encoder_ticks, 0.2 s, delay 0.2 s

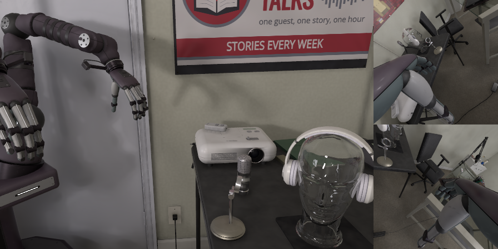R joints -23 14 24 110 -57 57 72, 528 28 1013, 0 0 -100, 100 0 0, 114, tips 15 -24 137, 21 109 141, 4 109 141, -13 110 136, -28 111 118. L joints 20 -28 0 127 -5 40 -23, 358 415 962, 0 0 -100, -100 0 0, 114, tips 15 24 137, 21 -109 141, 4 -109 140, -13 -110 136, -28 -111 118. Torso joints 359. Camera 1160 -157 1237, -63 71 -32, 75 66 -2
1782,2211,2322,3299,1402,2692,2871,114,15,-24,137,21,109,141,4,109,141,-13,110,136,-28,111,118,2272,1727,2052,3493,1991,2505,1781,114,15,24,137,21,-109,141,4,-109,140,-13,-110,136,-28,-111,118,359

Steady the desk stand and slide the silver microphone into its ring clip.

1782,2211,2322,3300,1400,2691,2873,114,15,-24,137,21,109,141,4,109,141,-13,110,136,-28,111,118,2272,1728,2053,3495,1991,2501,1782,114,15,24,137,21,-109,141,4,-109,140,-13,-110,136,-28,-111,118,316
